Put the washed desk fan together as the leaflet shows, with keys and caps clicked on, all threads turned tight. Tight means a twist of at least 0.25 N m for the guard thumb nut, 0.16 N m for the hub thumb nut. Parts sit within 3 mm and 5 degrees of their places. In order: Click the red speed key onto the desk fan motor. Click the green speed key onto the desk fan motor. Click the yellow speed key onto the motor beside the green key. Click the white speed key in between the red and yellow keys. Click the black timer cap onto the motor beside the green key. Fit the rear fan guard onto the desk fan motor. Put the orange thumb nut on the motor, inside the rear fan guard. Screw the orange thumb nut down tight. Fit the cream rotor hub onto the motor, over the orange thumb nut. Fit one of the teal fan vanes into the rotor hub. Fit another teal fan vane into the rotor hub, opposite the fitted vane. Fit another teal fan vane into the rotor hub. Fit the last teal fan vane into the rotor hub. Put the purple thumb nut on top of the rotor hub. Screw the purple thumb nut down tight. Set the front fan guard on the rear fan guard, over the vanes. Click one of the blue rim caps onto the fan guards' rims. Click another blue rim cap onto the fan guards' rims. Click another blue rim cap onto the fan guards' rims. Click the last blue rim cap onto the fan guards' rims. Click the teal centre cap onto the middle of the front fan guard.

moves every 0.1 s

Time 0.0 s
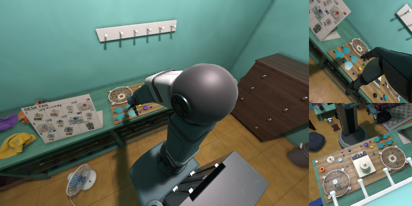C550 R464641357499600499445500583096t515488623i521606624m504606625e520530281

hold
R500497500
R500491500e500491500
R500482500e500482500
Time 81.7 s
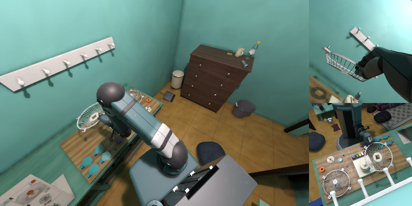C550 R402662348430558542451418530000t514540624i521552625m504554625e462567317

R527501533501509500500
R524501529500508500500
R520501524500507500500
R515501518500505501500
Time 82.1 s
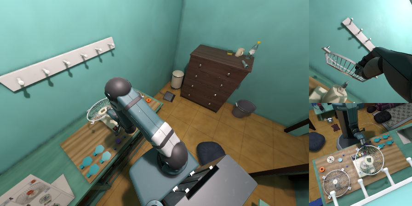C550 R412663361436558551455418536000t514540624i521552625m504554625e466567324

R511501513501504501500t505513495i499491497m500494497
R507501507
hold
hold
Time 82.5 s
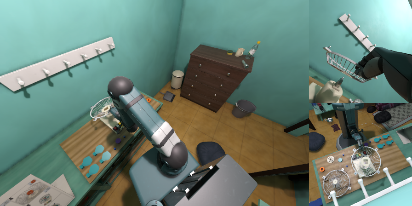C550 R416663366438557554457418538000t515540624i521553626m504554625e467568326

R500499500
hold
R503504502
R506509503500501501500
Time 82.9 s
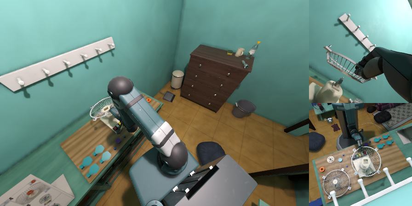C550 R416664366438557554457418538000t515540624i521553626m504554625e467569327

R505514503
R502517502
R501519501501500500500
R501519500
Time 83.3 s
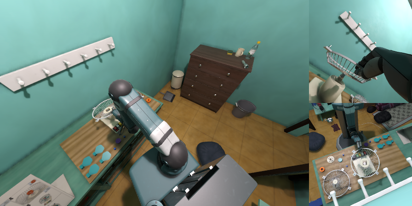C550 R418671367439557555457418538000t515540624i521553626m504553625e465575330

R501518499498500498500
R501517498496500496500
R502517497493500492500
R502516497490500489500
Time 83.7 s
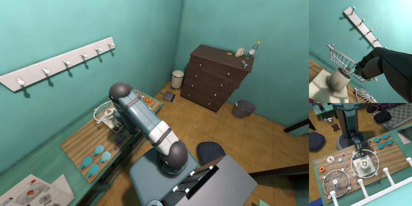C550 R418679366443564551452423542000t516540624i520552625m504553624e464578331

R502515497489500488500
R501513497490500489500
R501508498493500492500
Rt502513495
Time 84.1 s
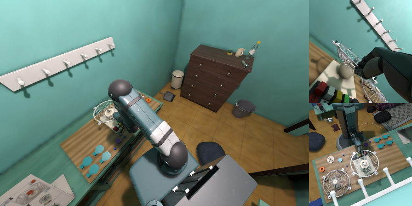C550 R419685365453578541442437552000t517540624i520552625m504552624e465573329

hold
R500500501
Rt501510496i500493497m501497498
R500500500498500498500t500503499i500498499m500499500
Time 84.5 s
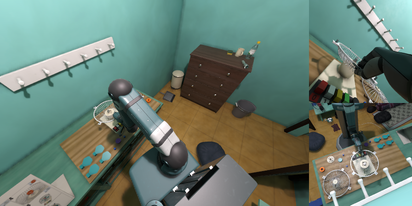C550 R419685365454579541441438552000t516540624i521552625m504552624e466573329

R500498500497500497500t500499500i500501500m500501500
R502493498496500495500t500497500i499504500m499504500
R504489496494500494500t500496500i500505500m500506500
R506486495494500493500t500493500i500510500m500508501
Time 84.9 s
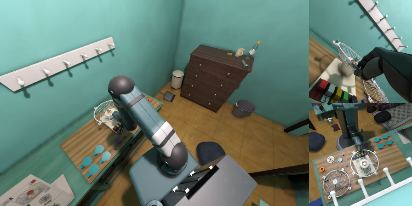C550 R420682364460584535437446556005t516536624i520556625m504557624e468566326

R505485496493500493500t499491500
R503483498492500491500t499487500i500512500m500511501
R502480499490500489500t499492500
R502480499489500488500i501506500
